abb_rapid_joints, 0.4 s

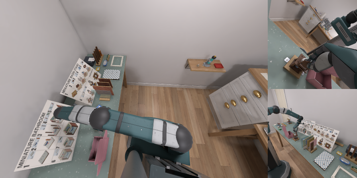R joints -90 73 49 98 171, 65 533 151, -9 -6 -99, 13 -99 5, 1, tips 15 38 124, 24 53 126, 6 54 126. Torso joints 788. Base. Head 12 60. Camera 5 187 903, 49 11 -86, 22 -98 0
MoveAbsJ [-90.5,73.4,48.9,97.6,171.1], vmax, fine, tool0;
g_MoveTo 1.0;
Set_thumb [15.5,37.6,124.2];
Set_index [23.8,53.2,125.6];
Set_middle [6.5,54.1,125.8];
Set_torso [788.0];
Set_base [0.0,0.0,0.0];
Set_head [12.5,59.8];

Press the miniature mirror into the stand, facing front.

MoveAbsJ [-90.6,72.2,51.1,95.8,171.2], vmax, fine, tool0;
g_MoveTo 0.0;
Set_thumb [16.4,42.4,123.1];
Set_index [23.0,49.6,124.8];
Set_middle [6.3,51.6,124.8];
Set_head [12.6,59.8];
